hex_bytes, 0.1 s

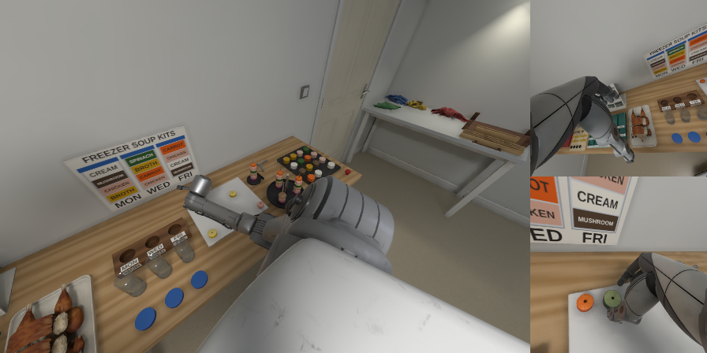R -336 714 611, -29 96 0, -1 0 100, 32, tips 13 17 134, 16 84 136, 7 47 80, -11 44 71. L -419 129 28, 0 100 0, 86 0 -51, 104, tips 9 10 133, 25 -112 135, 6 -113 135, -11 -113 131. Base. Head -59 43. Camera 764, 0 68 73, 100 0 0

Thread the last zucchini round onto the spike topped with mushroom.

800800800800800800AFF8008008008008008008008008008008008007FF8057FE800800800000800800800800800800800800800800800800800800800800800
